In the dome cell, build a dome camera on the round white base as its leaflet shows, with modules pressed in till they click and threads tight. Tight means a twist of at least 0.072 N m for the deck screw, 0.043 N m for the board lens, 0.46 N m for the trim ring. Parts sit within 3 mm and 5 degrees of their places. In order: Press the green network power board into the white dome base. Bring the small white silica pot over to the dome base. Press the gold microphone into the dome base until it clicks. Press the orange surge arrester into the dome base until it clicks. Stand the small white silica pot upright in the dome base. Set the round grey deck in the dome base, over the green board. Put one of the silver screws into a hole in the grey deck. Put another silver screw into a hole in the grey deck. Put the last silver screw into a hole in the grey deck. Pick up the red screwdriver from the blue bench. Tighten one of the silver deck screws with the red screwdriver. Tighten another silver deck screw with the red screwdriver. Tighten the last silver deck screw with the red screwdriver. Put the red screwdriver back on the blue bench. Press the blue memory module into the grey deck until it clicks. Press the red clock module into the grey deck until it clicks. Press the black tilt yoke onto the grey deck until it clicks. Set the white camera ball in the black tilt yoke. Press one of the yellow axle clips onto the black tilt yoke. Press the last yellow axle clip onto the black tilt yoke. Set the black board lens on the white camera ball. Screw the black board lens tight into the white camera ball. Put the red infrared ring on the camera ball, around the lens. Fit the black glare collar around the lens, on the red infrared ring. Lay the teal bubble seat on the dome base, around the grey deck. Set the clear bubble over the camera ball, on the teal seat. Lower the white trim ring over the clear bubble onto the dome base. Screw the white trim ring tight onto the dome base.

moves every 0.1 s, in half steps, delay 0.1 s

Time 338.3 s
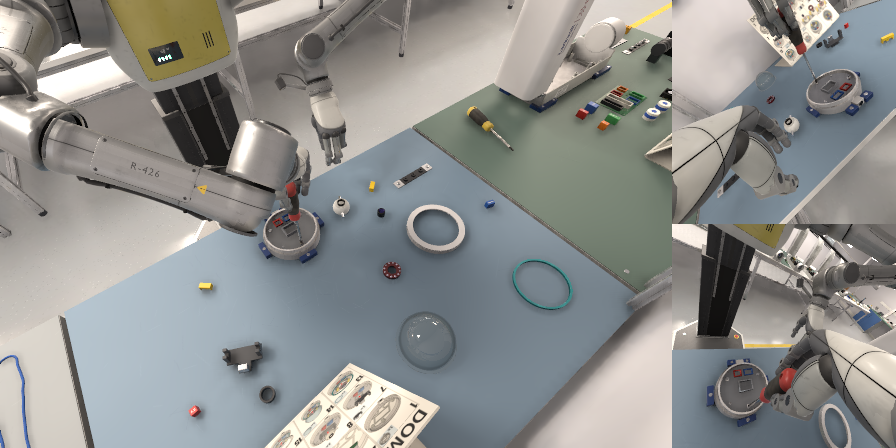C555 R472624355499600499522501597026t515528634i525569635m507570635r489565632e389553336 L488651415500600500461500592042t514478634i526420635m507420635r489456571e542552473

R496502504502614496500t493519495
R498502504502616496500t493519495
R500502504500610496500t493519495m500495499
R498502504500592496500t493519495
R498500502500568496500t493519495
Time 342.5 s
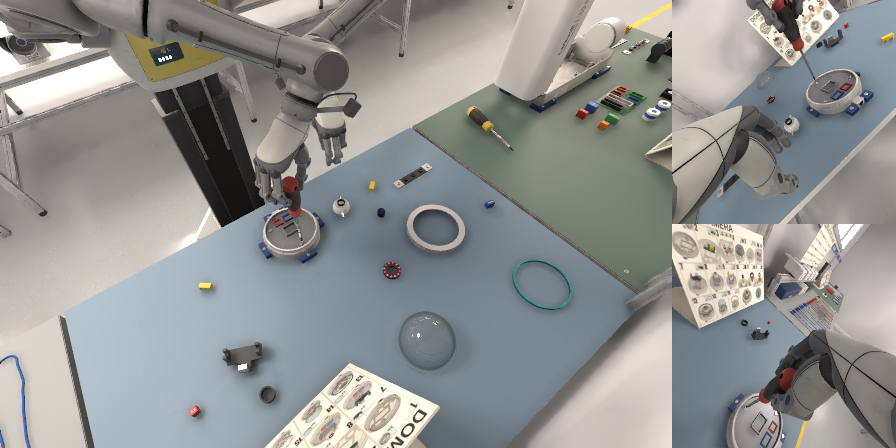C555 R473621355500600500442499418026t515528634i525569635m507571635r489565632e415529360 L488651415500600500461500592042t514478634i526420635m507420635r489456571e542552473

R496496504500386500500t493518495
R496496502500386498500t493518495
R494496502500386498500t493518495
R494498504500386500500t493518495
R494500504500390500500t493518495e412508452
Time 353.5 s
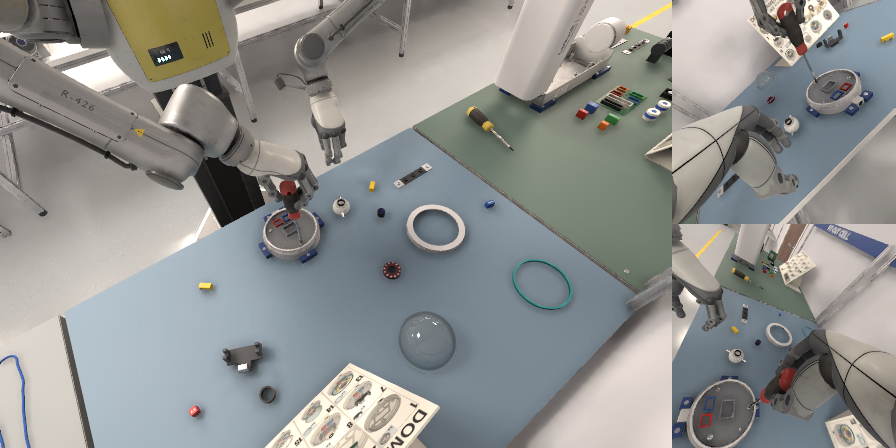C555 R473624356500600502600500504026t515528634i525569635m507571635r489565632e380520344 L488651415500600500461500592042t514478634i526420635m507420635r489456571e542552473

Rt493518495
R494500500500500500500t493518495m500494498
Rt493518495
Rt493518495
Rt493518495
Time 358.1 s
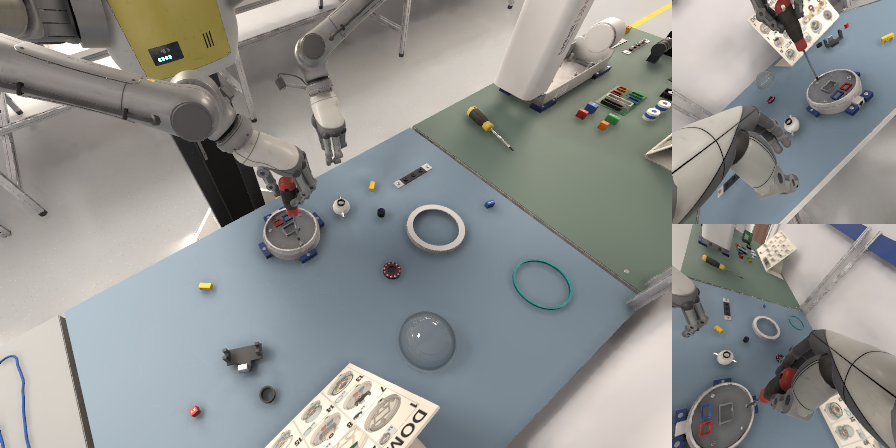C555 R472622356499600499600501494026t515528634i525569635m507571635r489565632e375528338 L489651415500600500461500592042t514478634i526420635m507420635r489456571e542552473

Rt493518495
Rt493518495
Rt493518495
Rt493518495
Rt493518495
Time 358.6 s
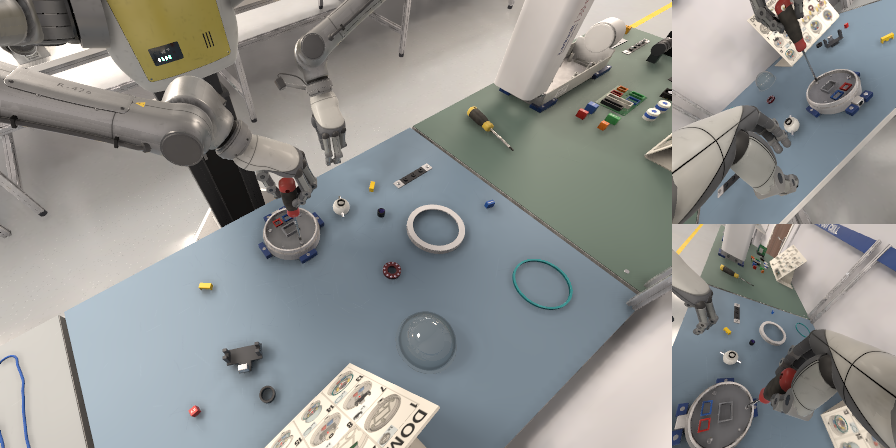C555 R472622356501600501600499500026t515528634i525569635m507571635r489565632e371534335 L488651415500600500461500592042t514478634i526420635m507420635r489456571e542552473

R498498500t493518495
Rt493518495
R498498500t493518495
Rt493518495
Rt493518495
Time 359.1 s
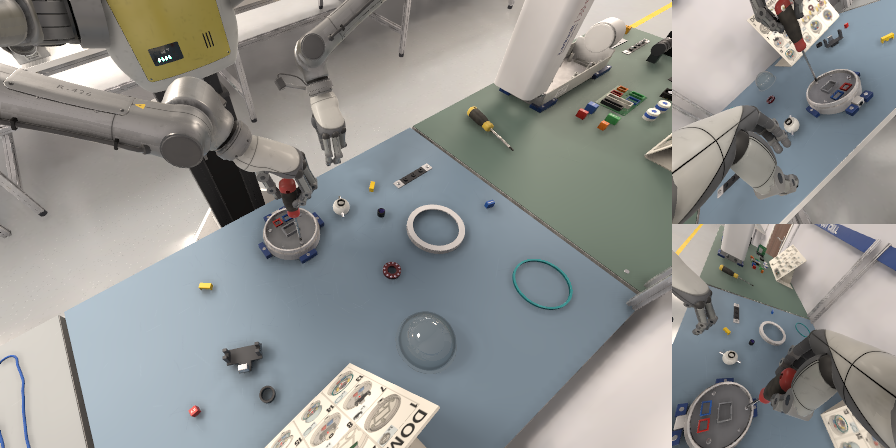C555 R473622356501600501600499500026t515528634i525569635m507571635r489565632e371535335 L488651415500600500461500592042t514478634i526420635m507420635r489456571e542552473

Rt493518495
Rt493518495
Rt493518495
Rt493518495
Rt493518495
Rt493518495
Rt493518495
Rt493518495
R498500502t493518495
R498502502498500500500t493518495
R496502502t493518495
R496500504t493518495
R496502502t493518495
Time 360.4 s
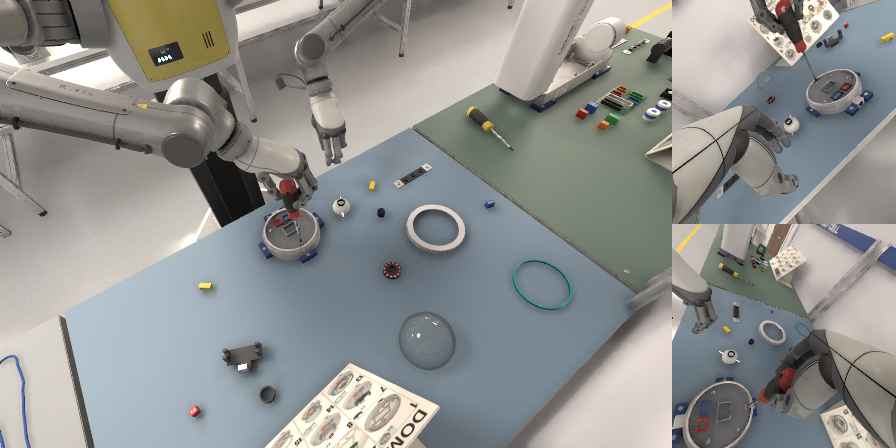C555 R473622356501600500600499500026t515528634i525569635m507571635r489565632e372535335 L488651415500600500461500592042t514478634i526420635m507420635r489456571e542552473

R498504502t493518495
R498506500t493518495
Rt493518495
R496500502t493518495
Rt493518495
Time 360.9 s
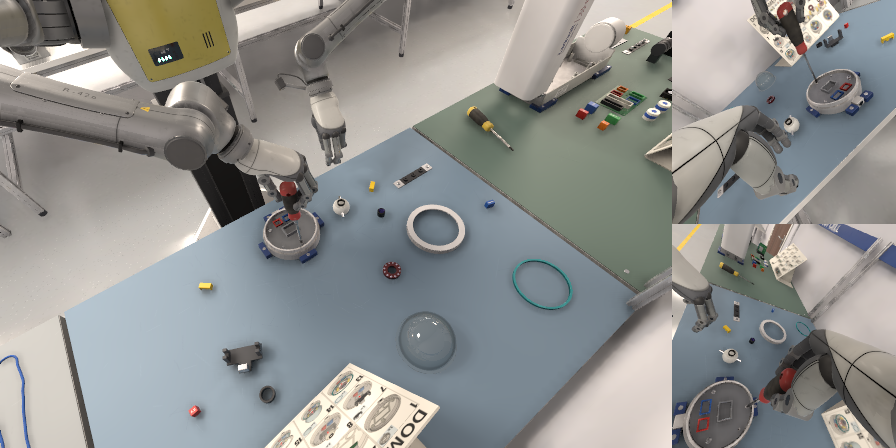C555 R473624356501600500600499500026t515528634i525569635m507571635r489565632e372535335 L488651415500600500461500592042t514478634i526420635m507420635r489456571e542552473

Rt493518495
Rt493518495
Rt493518495
Rt494518495
R498500502500502500500t494518495
R498502502500524500500t494518495
R498504504500548502500t494518495e544446530
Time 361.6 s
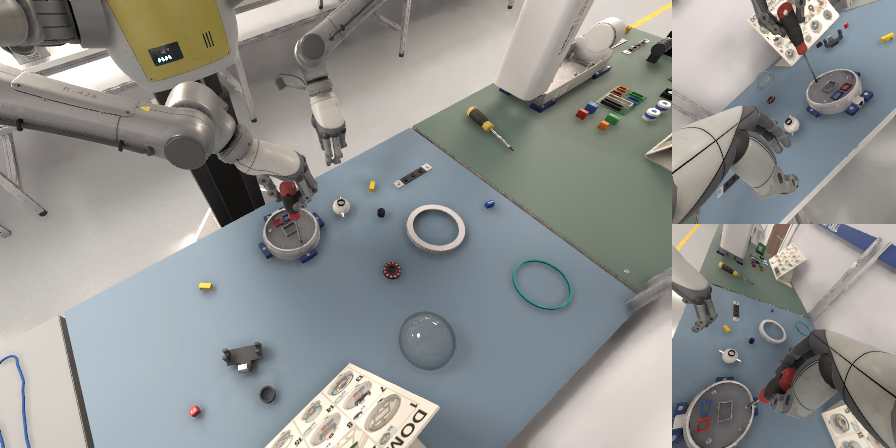C555 R473624356501600501600499498026t515528634i525569635m507571635r489565632e372535335 L488651415500600500461500592042t514478634i526420635m507420635r489456571e542552473

R498502504500566502500t494518495
R500502502498576500500t494518495
R502502500496584500500t494518495
R502502500498596500500t494518495
R500502500498606502500t494518495e592502542
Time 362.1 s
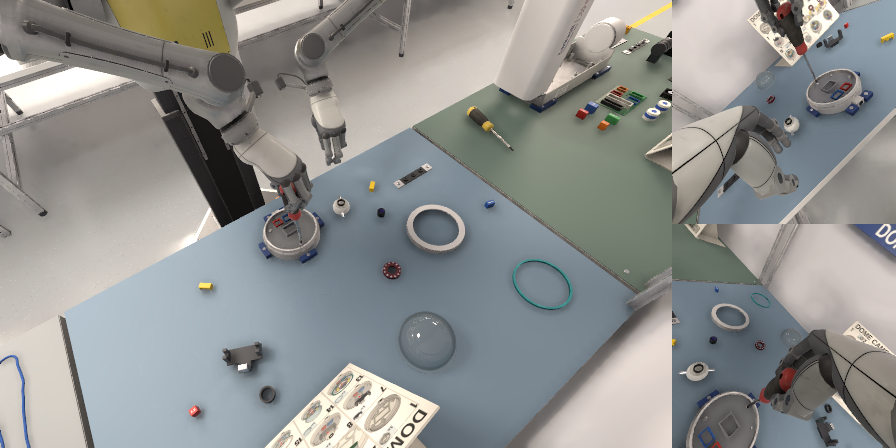C555 R473624356501600501578500437026t515528634i525569635m507570635r489565632e384524343 L488651415500600500461500592042t514478634i526420635m507420635r489456571e542552473

R500500500498612502500t494518495
R500500500498614502500t494518495
R500500500498614502500t494518495
R498502500498614502500t494518495
R496502500498614502500t494518495e570548534
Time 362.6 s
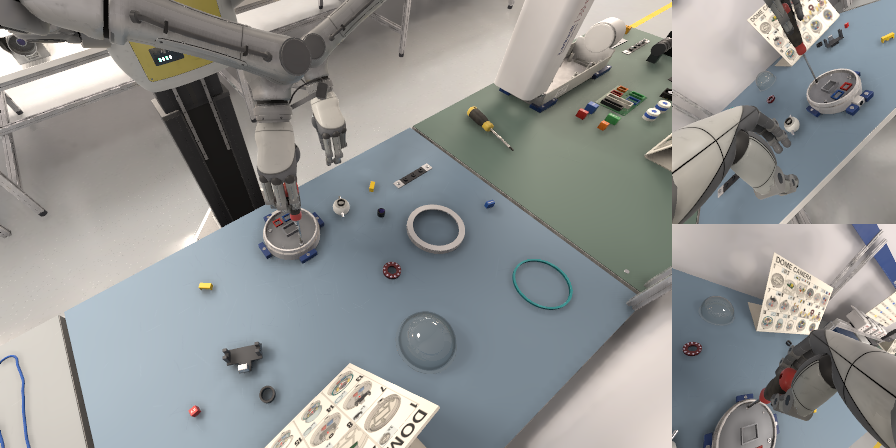C555 R474624355501600500488500401026t515528634i525569635m507571635r489565632e405527353 L489651415500600500461500592042t514478634i526420635m507420635r489456571e542552473

R496500500500614502500t494518495
R496500500500614500500t494518495
R496502500500614500500t494518495
R494502500500614500500t494518495e528562508
R494500500502614500500t494518495
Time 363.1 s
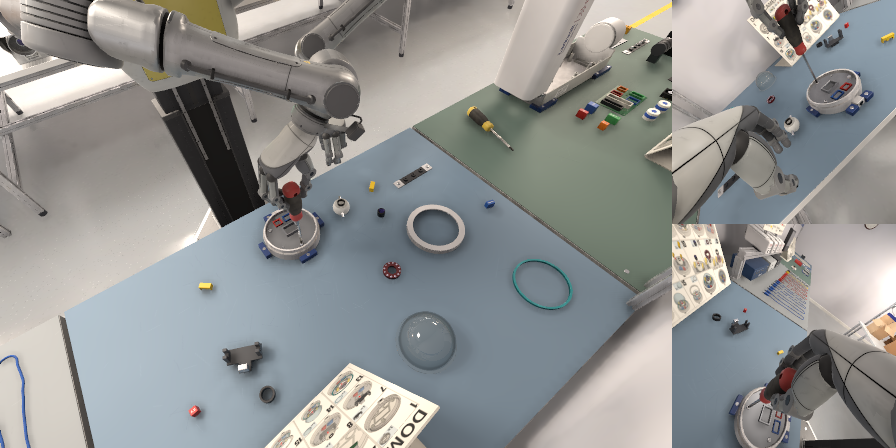C555 R473624355500600499408500460026t515528634i525569635m507571635r489565632e418541358 L489651415500600500461500592042t514478634i526420635m507420635r489456571e542552473

R494500502502614500500t494518495
R494502500502614500500t494518495
R494502500500612500500t494518495
R492502502500614498500t494518495e456534456
R492502504502614498500t494518495
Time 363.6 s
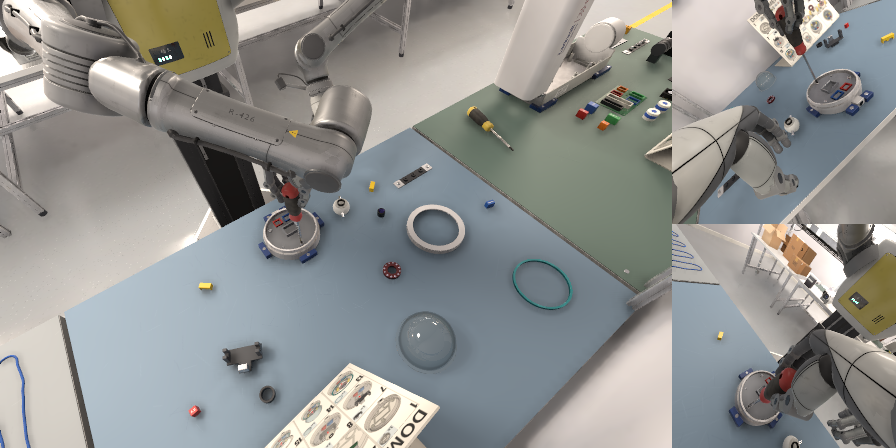C555 R473624355499600499419499558026t515528634i525569635m507571635r489565632e417554354 L489651415500600500461500592042t514478634i526420635m507420635r489456571e542552473

R492502502502614498500t494518495
R494502502502614498500t494518495
R494502502502614496500t494518495
R496502502502614496500t494518495m500494498
R496502502502614496500t494518495e394476460
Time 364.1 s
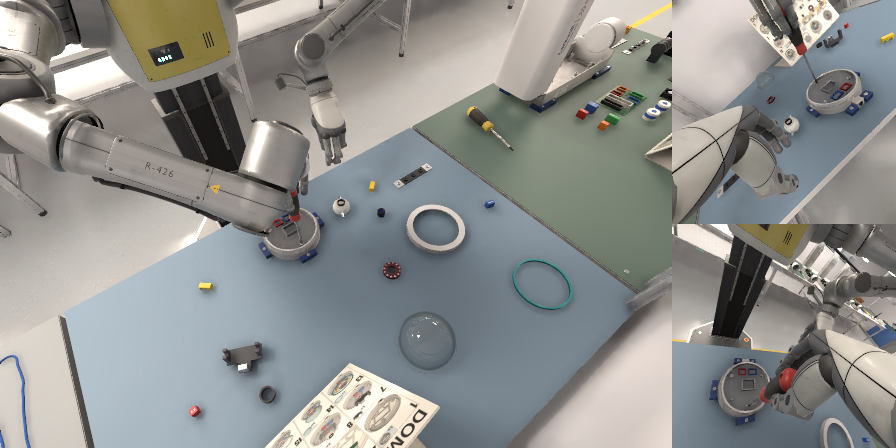C555 R472624355499600499508501600026t515528634i525569635m507570635r489565632e395555339 L488651415500600500461500592042t514478634i526420635m507420635r489456571e542552473

R496502504502616496500t494518495
R496502504502616496500t494518495
R498502504502614496500t494518495
R498502504502610498500t494518495
R498502504500596498500t494518495
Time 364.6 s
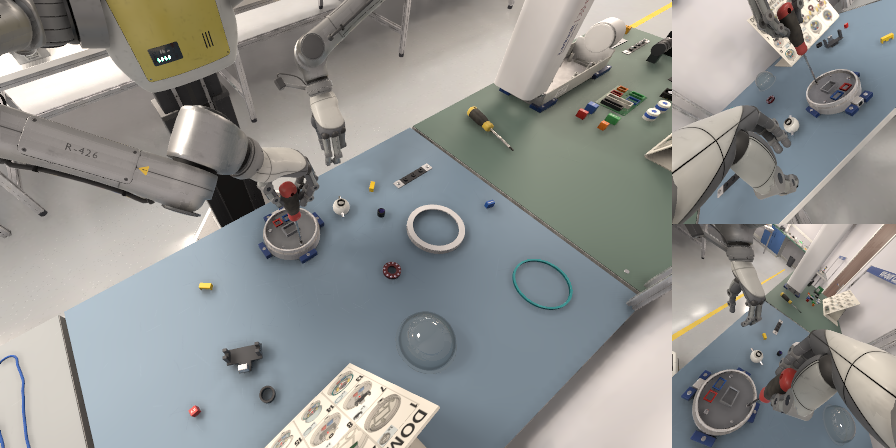C555 R472624355500600500590500544026t515528634i525569635m507570635r489565632e374541334 L488651415500600500461500592042t514478634i526420635m507420635r489456571e542552473

R500502504500574498500t494519495
R498500502498542498500t494518495
R496500500498516498500t494518495
Rt494518495
Rt494518495
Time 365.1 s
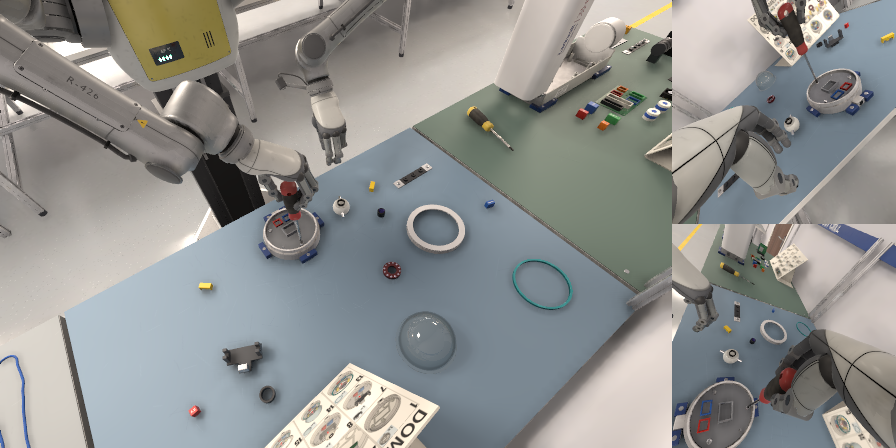C555 R473624356501600500600499500026t515528634i525569635m507570635r489565632e382518345 L489651415500600500461500592042t514478634i526420635m507420635r489456571e542552473

Rt494518495
Rt494518495
Rt494518495
Rt494518495
Rt494518495
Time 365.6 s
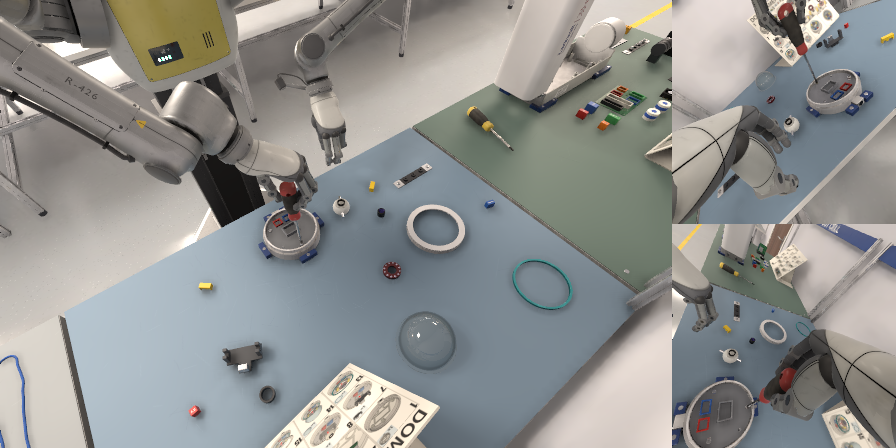C555 R473624356501600500600499500026t515528634i525569635m507570635r489565632e382517346 L488651415500600500461500592042t514478634i526420635m507420635r489456571e542552473

Rt494518495
R498498500t494518495
R498494502t494518495
R498490502t494518495
R498486502500496500500t494518495
R498484504500474500500t494518495
R496486502500448500500t494518495
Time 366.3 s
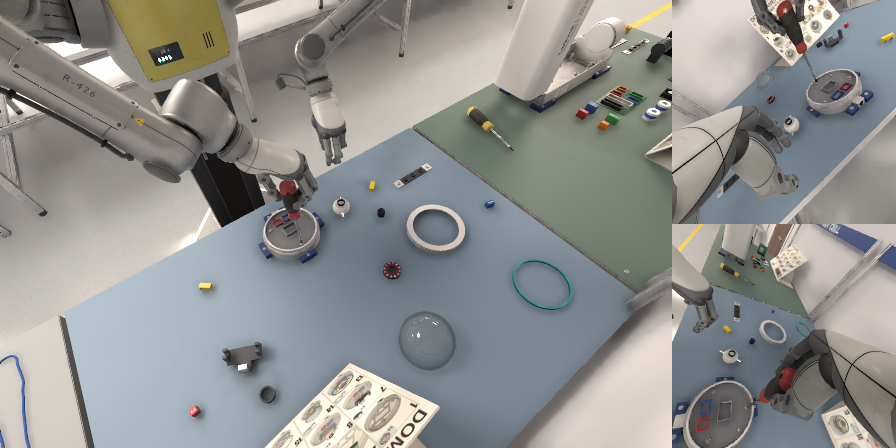C555 R473623356501600500600499501026t515528634i525569635m507571635r489565632e381517346 L489651415500600500461500592042t514478634i526420635m507420635r489456571e542552473

R494492496500420500500t494518495e450634432
R494496492500398500500t494518495e482642448
R496498494502388500500t494518495e524620474
R498498500502386500500t494518495
R500496504502386500500t494518495
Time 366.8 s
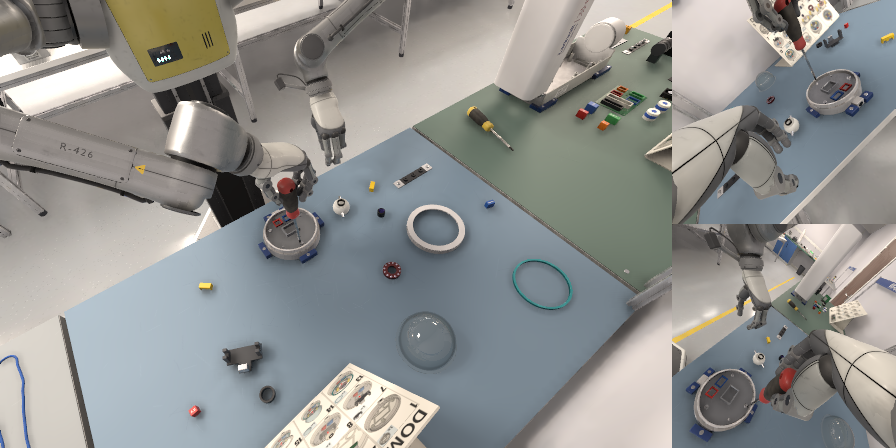C555 R472621355500600499573500569026t515528634i525569635m507571635r489565632e375544333 L488651415500600500461500592042t514478634i526420635m507420635r489456571e542552473

R500496502502386500500t494518495
R500498500500386502500t494518495
R500498500500386502500t494518495
R500496502498386502500t494518495
R500496502498386502500t494518495
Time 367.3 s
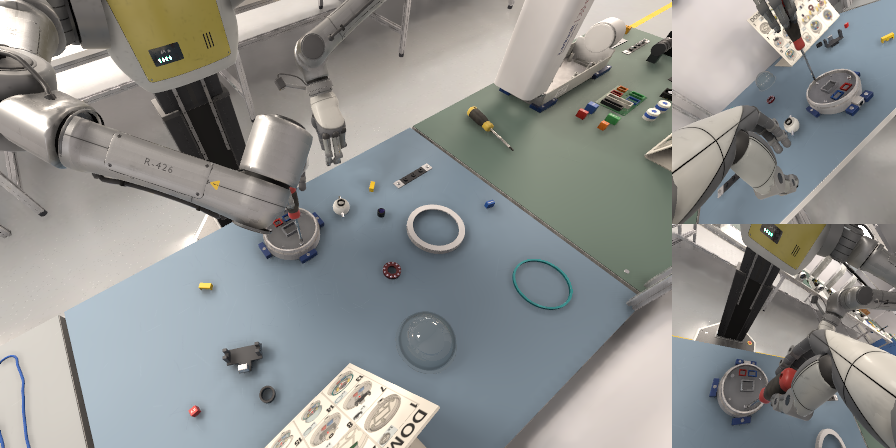C555 R472621354501600501478499598026t515528634i525569635m507571635r489565632e399555341 L488651415500600500461500592042t514478634i526420635m507420635r489456571e542552473

R500496502496386504500t494518495
R500498504496386502500t494518495e576474564
R498496504496386502500t494518495
R498496502496386502500t494518495e540442550
R498496500498386502500t494518495
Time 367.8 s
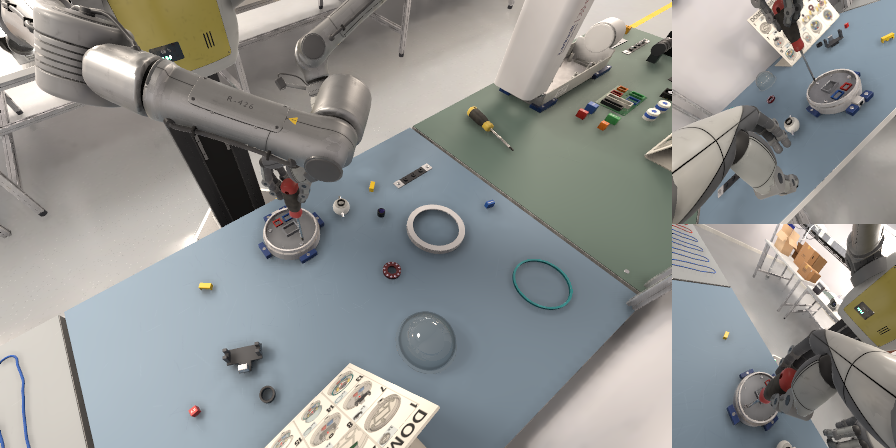C555 R473621355501600501402500522026t515528634i525569635m507571635r489565632e419546357 L489651415500600500461500592042t514478634i526420635m507420635r489456571e542552473

R498494502498386502500t494518495
R498496502498386502500t494518495
R498496502498386500500t494518495e482436508
R496496502498386500500t494518495
R496494504498386500500t494518495e456454482
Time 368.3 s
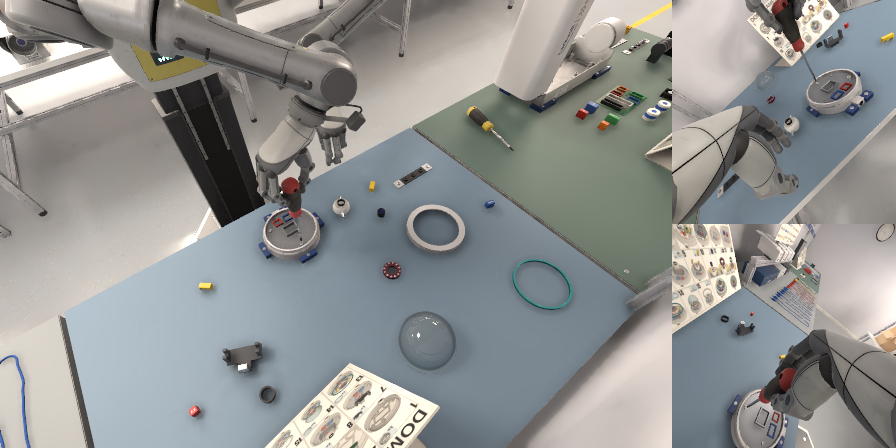C555 R474622355500600500424500435026t515528634i525569635m507571635r489565632e417533360 L489651415500600500461500592042t514478634i526420635m507420635r489456571e542552473

R496496504500388500500t494518495
R496496504500388500500t494518495
R496496502500386500500t494518495
R496496504500386498500t494518495e418480456
R494498504500388498500t494518495
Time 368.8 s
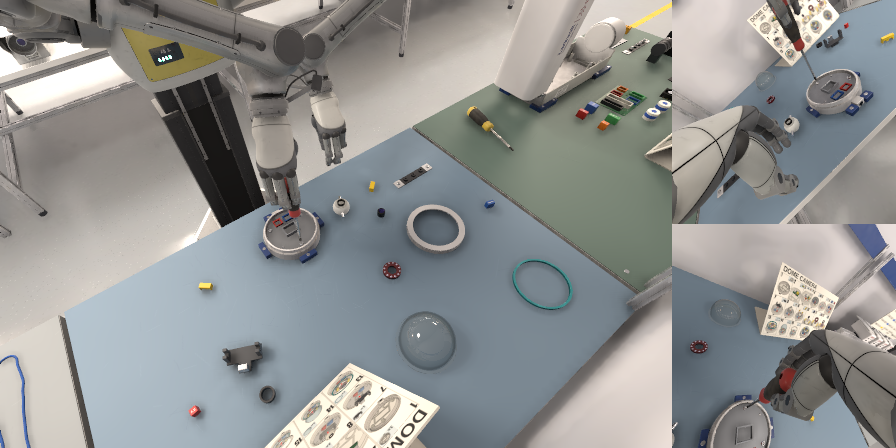C555 R473621355499600499518500402026t515528634i525569635m507571635r489565632e402522353 L488651415500600500461500592042t514478634i526420635m507420635r489456571e542552473

R494498504500388498500t494518495
R494500502502398498500t494518495
R492500500502410500500t494518495
R494500500502418500500t494518495
R496500500502426498500t494518495
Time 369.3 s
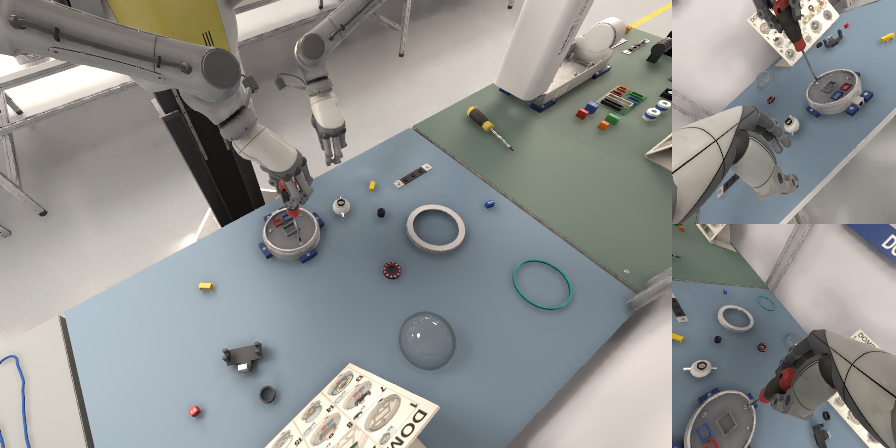C555 R473622356499600499590500457026t515528634i525569635m507571635r489565632e381523342 L488651415500600500461500592042t514478634i526420635m507420635r489456571e542552473

R498500498504438496500t494518495
R498500498504462496500t494518495
Rt494518495
Rt494518495
Rt494518495
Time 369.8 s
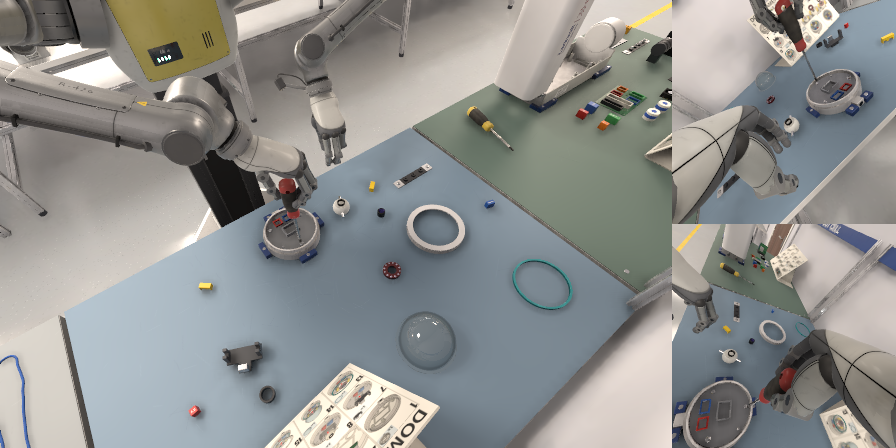C555 R472622355501600500600499501026t515528634i525569635m507571635r489565632e372534335 L488651415500600500461500592042t514478634i526420635m507420635r489456571e542552473

Rt494518495
Rt494518495
Rt494518495
Rt494518495
Rt494518495
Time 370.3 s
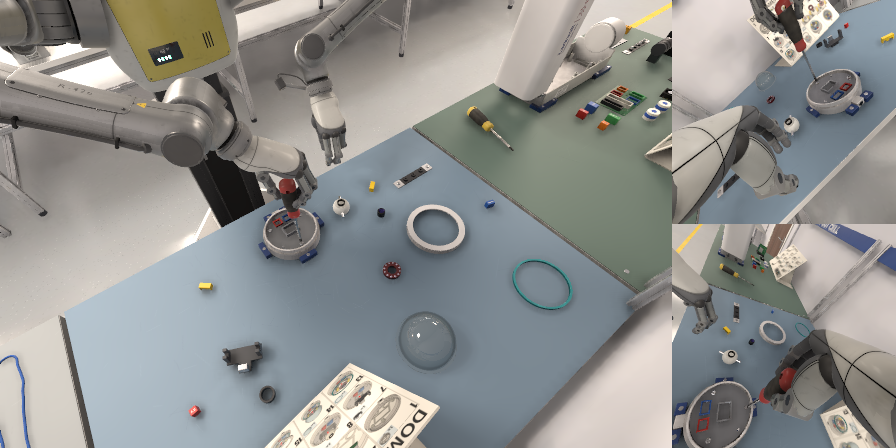C555 R473622356501600500600499500026t515528634i525569635m507571635r489565632e371534335 L488651415500600500461500592042t514478634i526420635m507420635r489456571e542552473

Rt494518495
Rt494518495
Rt494518495i498490498
R498500500t494518495
R498502500t494518495
R498502502t494518495
R498502502t494518495
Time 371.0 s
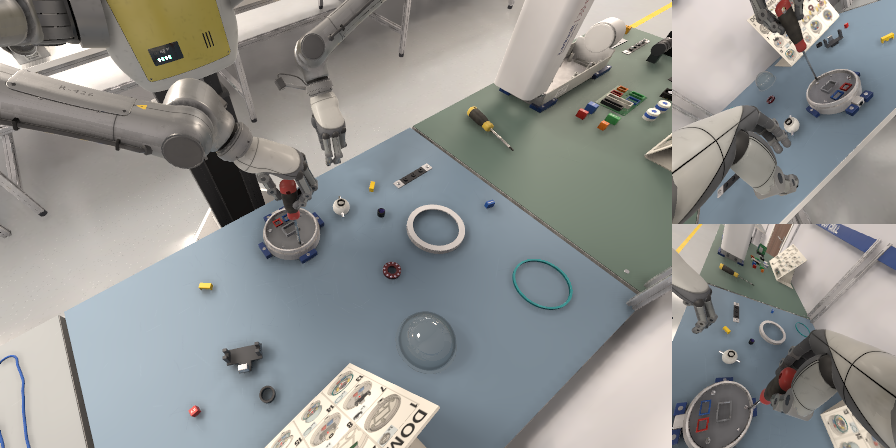C555 R473623355501600500600499500026t515528634i525570636m507571635r489565632e372535335 L488651415500600500461500592042t514478634i526420635m507420635r489456571e542552473

R498502502t494518495
R498504502t494518495
R496504502t494518495
R496504502t494518495
Rt494518495
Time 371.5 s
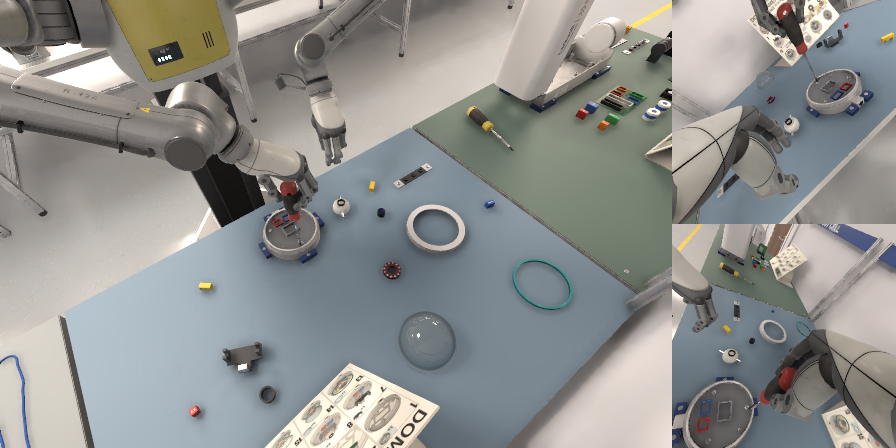C555 R473624356501600500600499500026t515528634i525570636m507571635r489565632e372535335 L488651415500600500461500592042t514478634i526420635m507420635r489456571e542552473

Rt494518495
Rt494518495
Rt494518495
Rt494518495
Rt494518495
R498498502498504500500t494518495
R498500502498526500500t494518495e528466518
R498502504500552500500t494518495
R498502504500570502500t494518495e548468526
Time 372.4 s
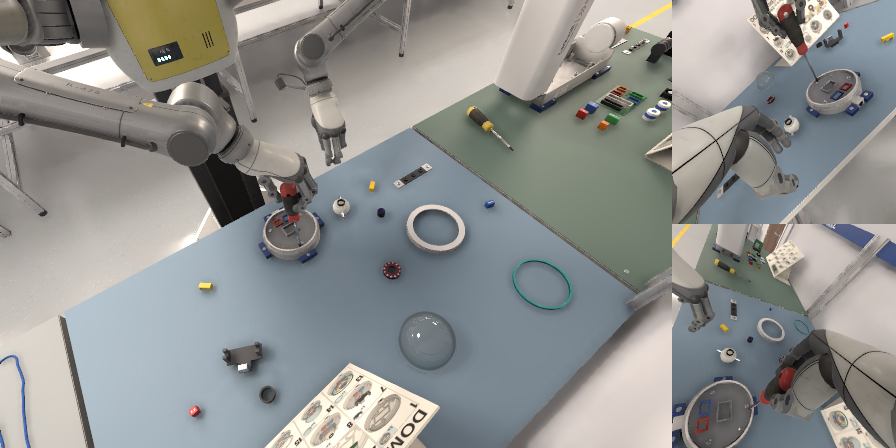C555 R473624355501600500600499493026t515528634i525570636m507571635r489565632e374532337 L488651415500600500461500592042t514478634i526420635m507420635r489456571e542552473

R500500502500582500500t494518495
R502500500498592500500t494518495
R502500498498600500500t494518495i499490497
R500500500498608502500t494518495
R500500502498610502500t494518495
